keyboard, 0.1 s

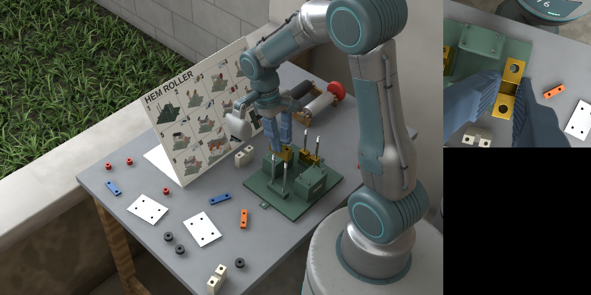R 118 980 957, 20 95 -22, -73 -1 -69, 19. Base. Camera 1189, -2 72 70, 100 3 0

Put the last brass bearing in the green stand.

> f3 x19
